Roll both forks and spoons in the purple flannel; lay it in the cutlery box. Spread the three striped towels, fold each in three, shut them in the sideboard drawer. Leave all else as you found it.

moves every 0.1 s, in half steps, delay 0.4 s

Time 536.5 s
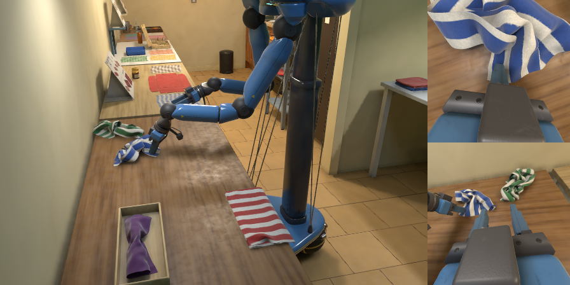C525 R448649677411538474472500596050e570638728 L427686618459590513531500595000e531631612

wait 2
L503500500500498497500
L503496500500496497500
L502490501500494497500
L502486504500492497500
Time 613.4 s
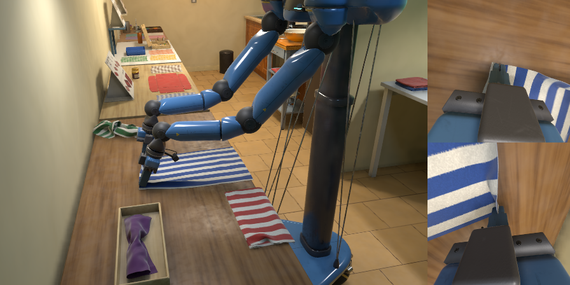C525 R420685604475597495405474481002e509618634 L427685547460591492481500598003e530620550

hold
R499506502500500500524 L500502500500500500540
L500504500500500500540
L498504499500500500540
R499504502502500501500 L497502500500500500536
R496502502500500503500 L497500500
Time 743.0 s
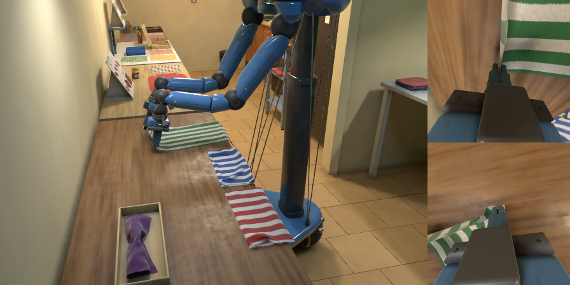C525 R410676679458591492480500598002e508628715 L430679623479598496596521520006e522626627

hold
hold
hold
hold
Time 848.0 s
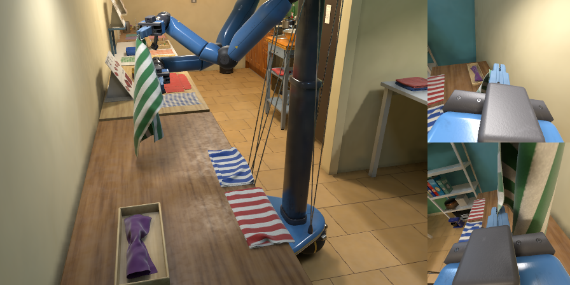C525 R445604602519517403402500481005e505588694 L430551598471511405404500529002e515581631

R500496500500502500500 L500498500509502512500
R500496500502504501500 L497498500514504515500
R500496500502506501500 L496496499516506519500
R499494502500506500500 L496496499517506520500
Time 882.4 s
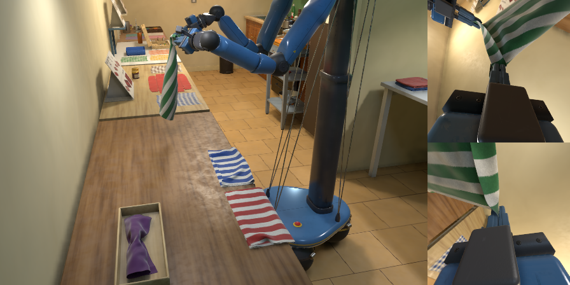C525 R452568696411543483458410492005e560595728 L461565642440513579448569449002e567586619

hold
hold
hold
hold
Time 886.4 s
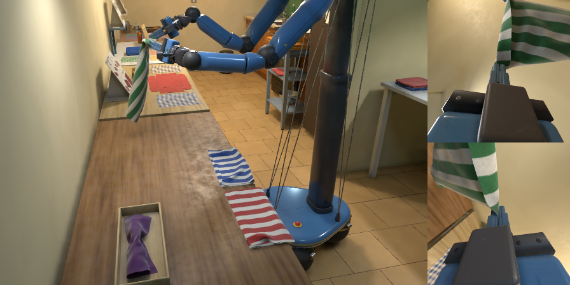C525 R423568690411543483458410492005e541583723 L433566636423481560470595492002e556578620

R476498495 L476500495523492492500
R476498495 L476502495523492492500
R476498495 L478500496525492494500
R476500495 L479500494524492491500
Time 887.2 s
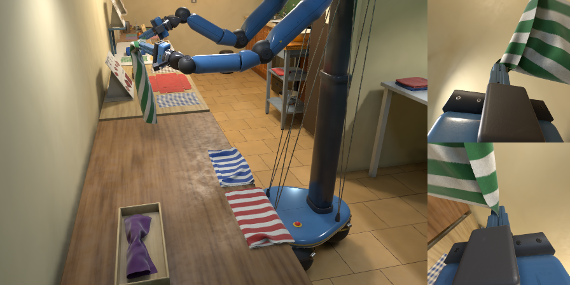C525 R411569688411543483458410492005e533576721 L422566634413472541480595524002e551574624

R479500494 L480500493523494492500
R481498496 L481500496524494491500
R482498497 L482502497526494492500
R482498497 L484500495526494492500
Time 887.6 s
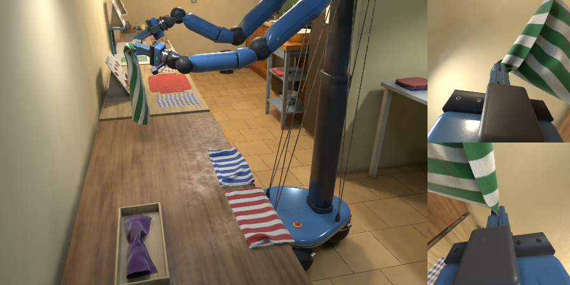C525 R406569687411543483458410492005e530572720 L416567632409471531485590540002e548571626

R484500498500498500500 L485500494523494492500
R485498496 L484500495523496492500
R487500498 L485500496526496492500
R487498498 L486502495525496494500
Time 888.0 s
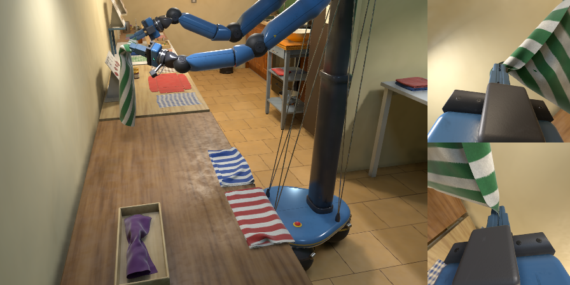C525 R401569686411542482459409492005e527567719 L412567631407472522489582556002e545568627

R488498499 L488500496522496494500
R491500498 L490498497519496494500
R493500500 L496500499514498495500
L498500499508500499500
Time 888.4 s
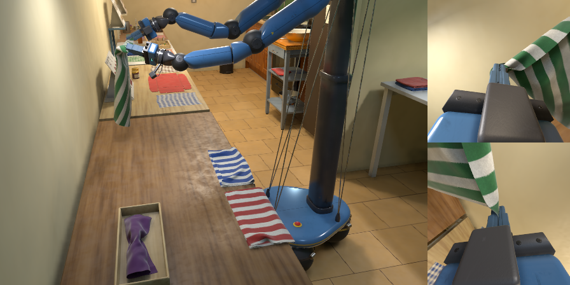C525 R397569685411543482458410492005e524564719 L408568630404475514492570571002e543565629

hold
hold
hold
hold
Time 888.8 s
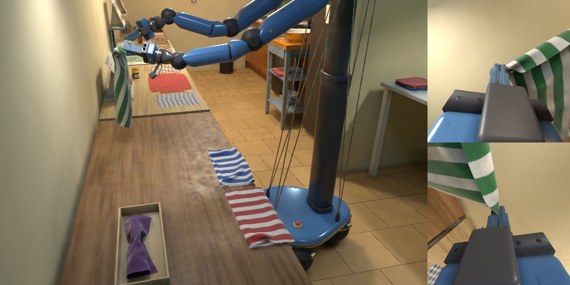C525 R395569685411543482458410492005e522561719 L406568630403477509493561579002e541562630

hold
hold
R502498501 L502498501
hold
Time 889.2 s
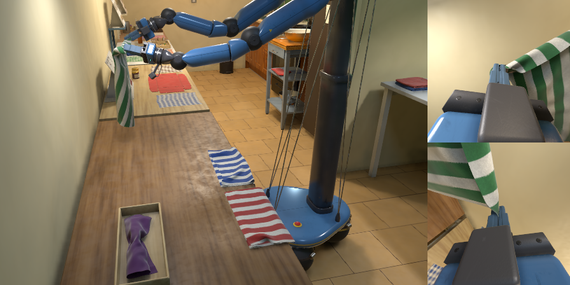C525 R395569685411543482458410492005e522561719 L406568630403476509492561579002e540561630

hold
hold
hold
hold
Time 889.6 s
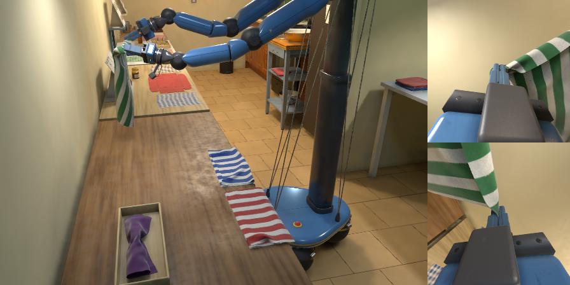C525 R395569685411543482458410492005e522561719 L406568630403477509493561579002e540562630

hold
hold
hold
hold
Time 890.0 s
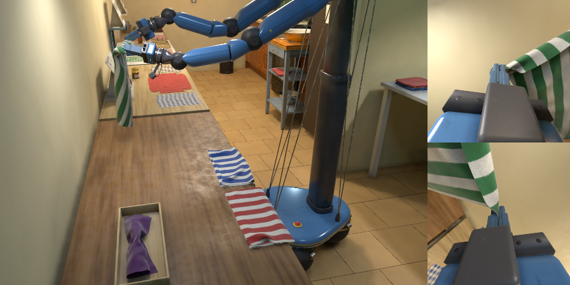C525 R395569685411543482458410492005e522561719 L406568630403476509493561579002e540562630

hold
hold
hold
hold
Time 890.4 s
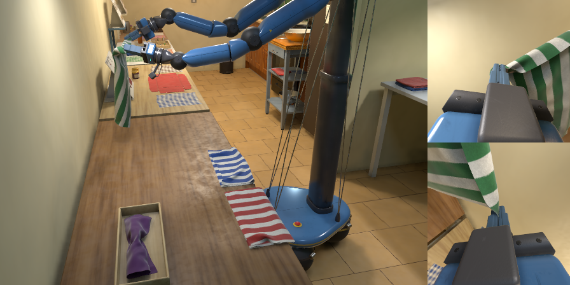C525 R395569685411543482458410492005e522561719 L406568630403476509492561579002e540562630

hold
hold
hold
hold
hold
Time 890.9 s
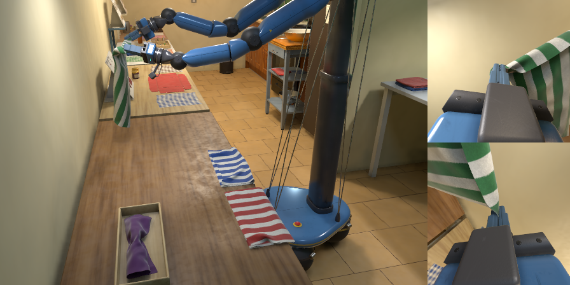C525 R395569685411543482458410492005e522561719 L406568630403476509492561579002e540562630

hold
hold
hold
hold
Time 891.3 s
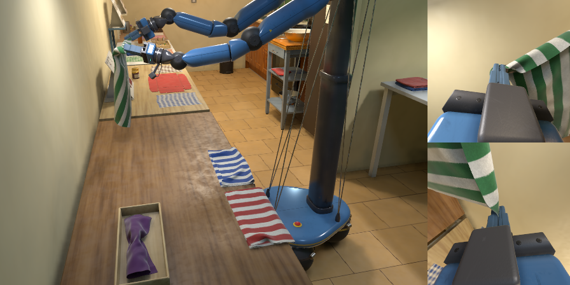C525 R395569685411543482458410492005e522561719 L406568630403476509492561579002e540562630

hold
hold
hold
hold
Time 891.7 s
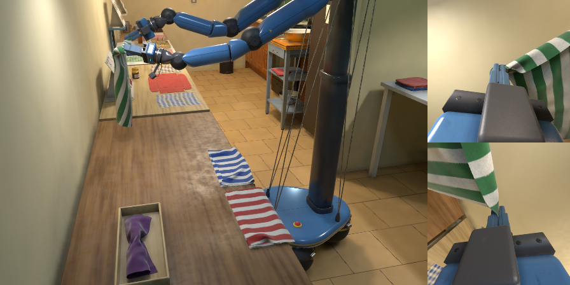C525 R395569685411543482458410492005e522561719 L406568630403476509492561579002e540562630

hold
hold
hold
hold
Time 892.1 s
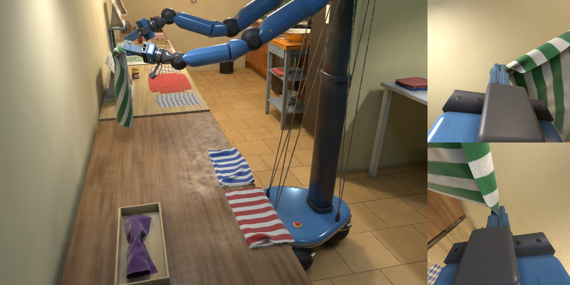C525 R395569685411543482458410492005e522561719 L406568630403476509492561579002e540562630

hold
hold
hold
hold
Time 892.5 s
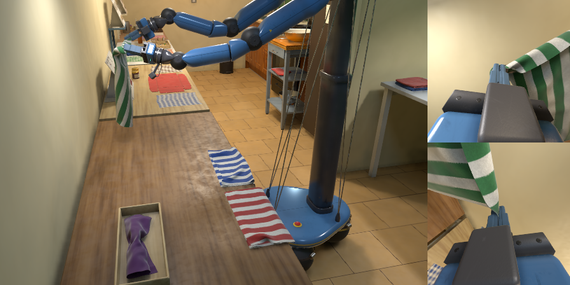C525 R395569685411543482458410492005e522561719 L406568630403476509492561579002e540562630

hold
hold
hold
hold
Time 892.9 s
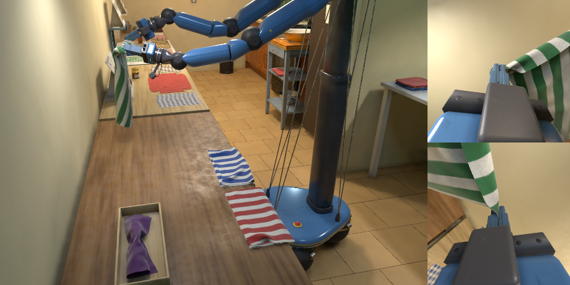C525 R395569685411543482458410492005e522561719 L406568630403476509492561579002e540562630

hold
hold
hold
hold
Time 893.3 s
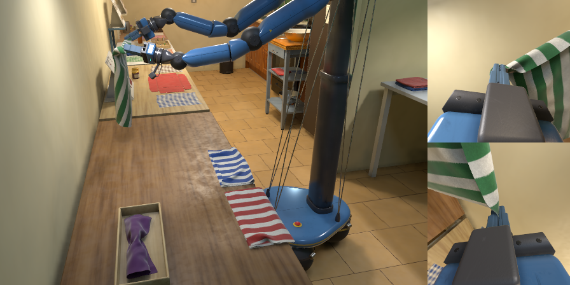C525 R395569685411543482458410492005e522561719 L406568630403476509492561579002e540562630

hold
hold
hold
hold
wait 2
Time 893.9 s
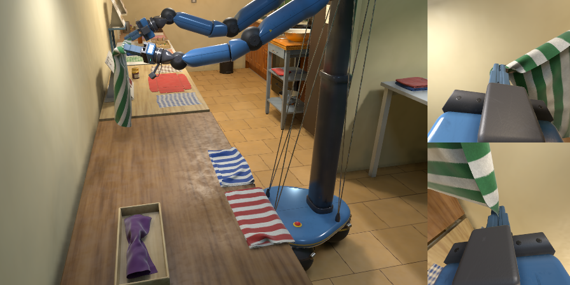C525 R395569685411543482458410492005e522561719 L406568630403476509492561579002e540562630

hold
hold
hold
hold
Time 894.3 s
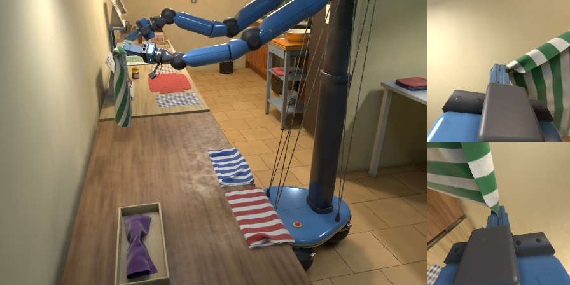C525 R395569685411543482458410492005e522561719 L406568630403476509492561579002e540562630

hold
hold
hold
hold
hold
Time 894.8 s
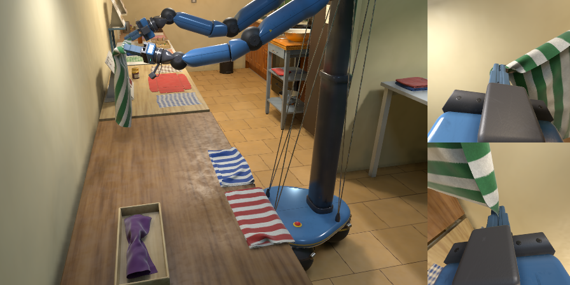C525 R395569685411543482458410492005e522561719 L406568630403476509492561579002e540562630

hold
hold
hold
hold
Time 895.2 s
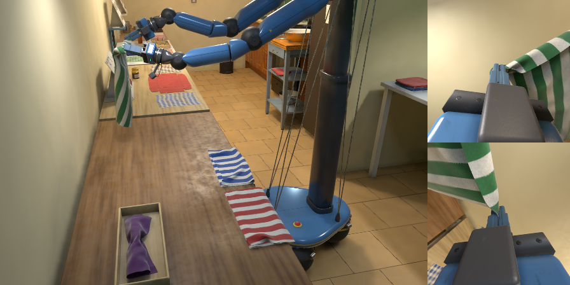C525 R395569685411543482458410492005e522561719 L406568630403476509492561579002e540562630

R503486500
R503470500500500503500
R501448498499500504500
R501430496498500506500 L503498500
R504422491498500509500
R505420486498502509500
R506422479500502507500
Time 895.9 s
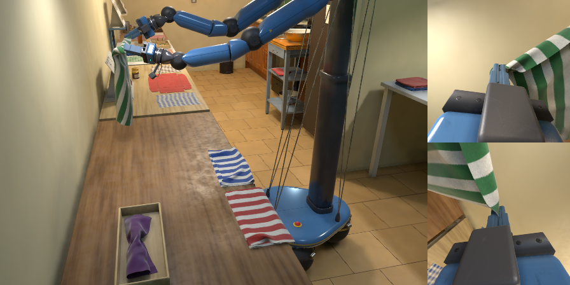C525 R396566685411542482459409491005e522561719 L406568630403476509493561579002e540562630

R509422472498500506500
R512428464498500506500
R512434461500500507500
R510452467
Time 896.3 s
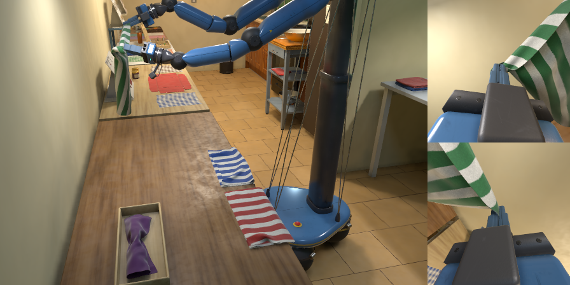C525 R396550683409537482464407493005e520557717 L406568630403476509493561579002e541562630

R507468480499500502500
R504484491499500502500
hold
L500500500
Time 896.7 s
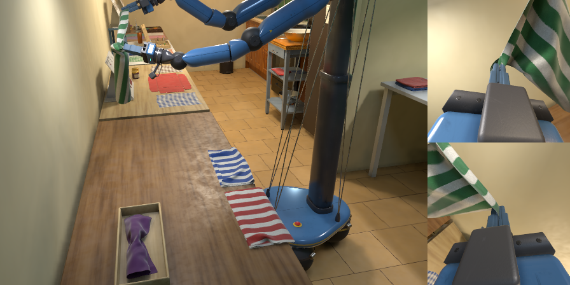C525 R398533674407532482469405493005e519550711 L406568630403476509492561579002e541562630

hold
hold
hold
hold
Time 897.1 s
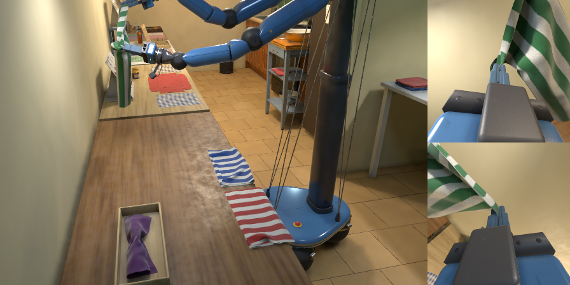C525 R399530672407531482469405494005e519549710 L406568630403476509492561579002e541562630

hold
hold
hold
hold
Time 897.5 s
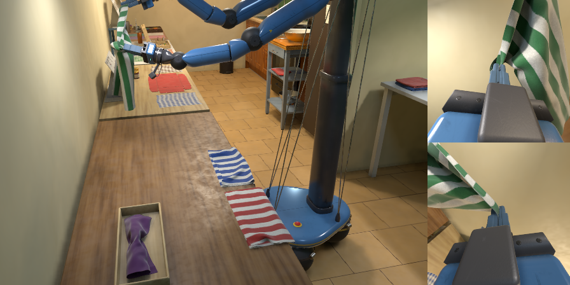C525 R399530672407531482469405494005e519549710 L406568630403476509492561579002e541562630

hold
hold
hold
hold
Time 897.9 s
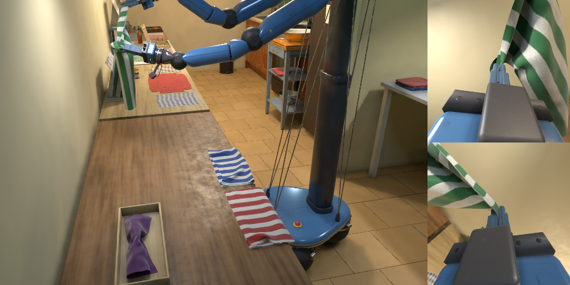C525 R399530672407531482469405494005e519549710 L406568630403476509492561579002e541562630

hold
hold
hold
hold
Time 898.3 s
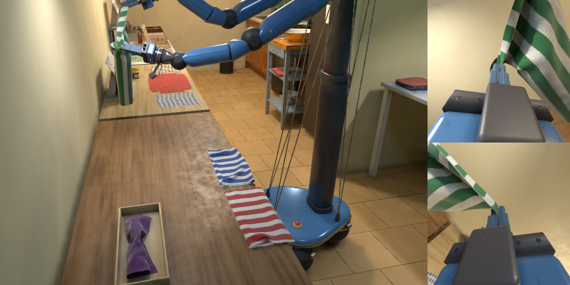C525 R399530672407531482469405494005e519549710 L406568630403476509492561579002e541562630

hold
hold
hold
hold
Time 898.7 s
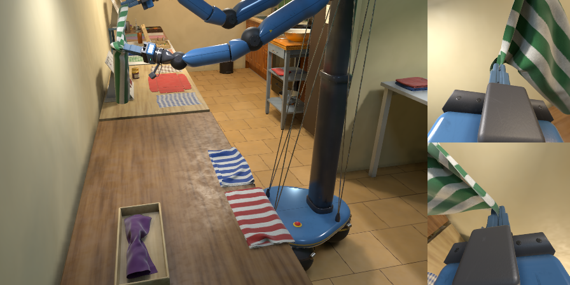C525 R399530672407531482469405494005e519549710 L406568630403476509492561579002e541562630

hold
hold
hold
hold
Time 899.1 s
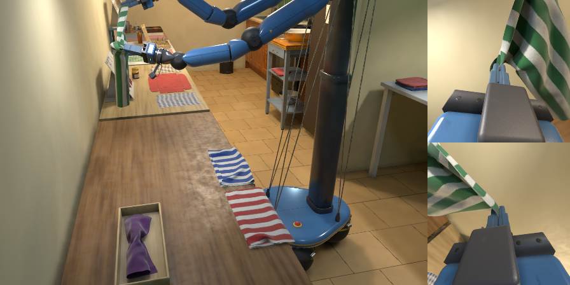C525 R399530672407531482469405494005e519549710 L406568630403476509492561579002e541562630

hold
hold
hold
hold
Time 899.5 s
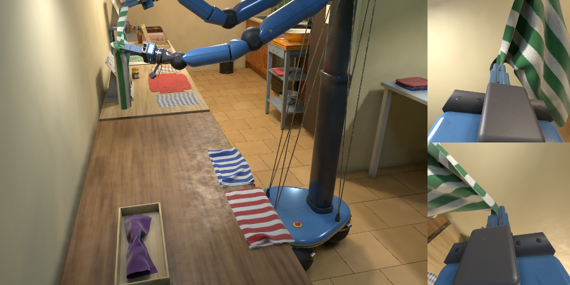C525 R399530672407531482469405493005e519549710 L406568630403476509492561579002e541562630

hold
hold
hold
hold
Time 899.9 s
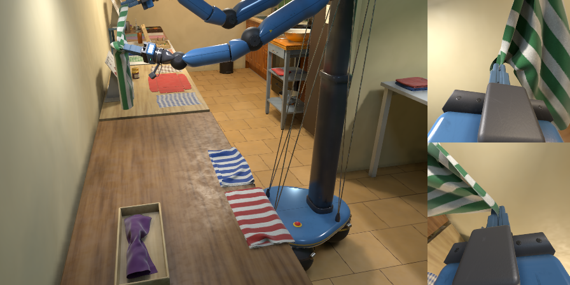C525 R399530672407531482469405493005e519549710 L406568630403476509492561579002e541562630

hold
hold
hold
hold
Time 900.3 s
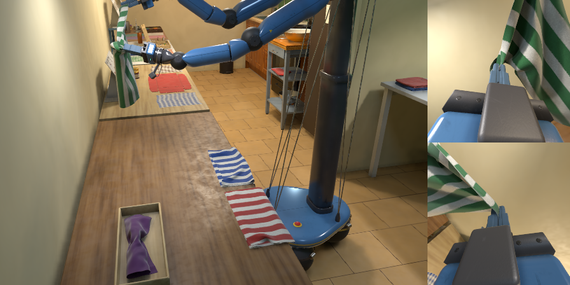C525 R399530672407531482469405493005e519549710 L406568630403476509492561579002e541562630

hold
hold
hold
hold
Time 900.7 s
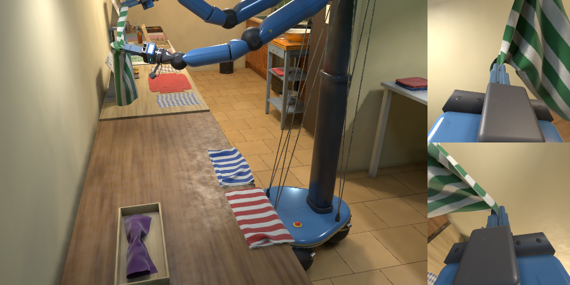C525 R399530672407531482469405494005e519549710 L406568630403476509492561579002e541562630

hold
hold
hold
hold
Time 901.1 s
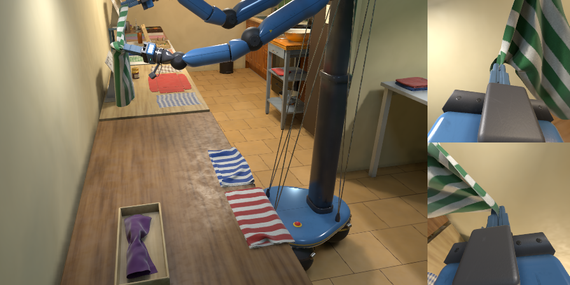C525 R399530672407531482469405494005e519549710 L406568630403476509492561579002e541562630

hold
hold
hold
hold
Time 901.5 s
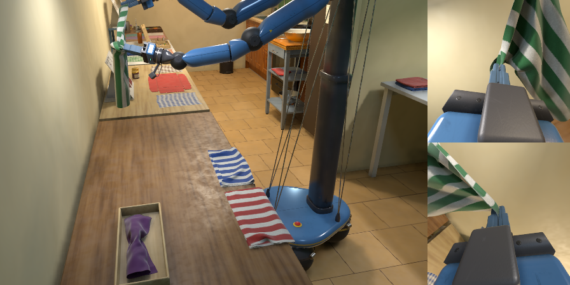C525 R399530672407531482469405494005e519549710 L406568630403476509492561579002e541562630

hold
hold
hold
hold
